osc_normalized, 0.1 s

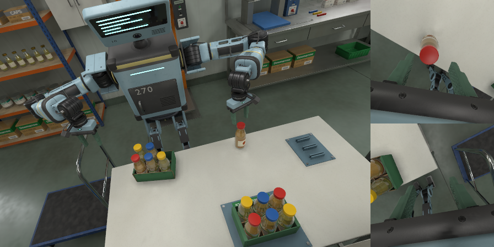R 345 -324 238, 10 -1 -100, -20 -98 -1, 60. L 374 387 205, 10 3 -99, 35 -94 1, 63. Base. Camera 1046 101 878, -73 2 -68, 17 97 -15

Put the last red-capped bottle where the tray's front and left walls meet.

[0.000, 0.000, 0.000, 0.000, 0.000, 0.000, -0.09, 0.000, 0.012, -0.066, 0.000, 0.000, 0.000, -0.04, 0.000, 0.000, 0.000]
